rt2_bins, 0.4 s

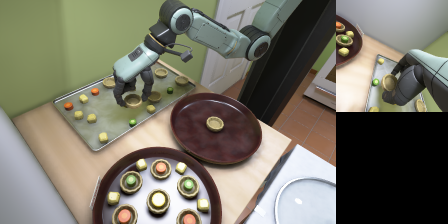R 686 -204 90, 4 -2 -100, 93 -36 5, 30, tips 20 21 149, 20 89 150, 8 52 81, -13 50 71. Base. Camera 969 167 511, -54 -44 -71, -68 73 7

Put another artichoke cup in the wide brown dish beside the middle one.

0 96 196 129 129 128 180 221 128 128 128 128 128 128 128 128 128 128 128 128 128 128 128
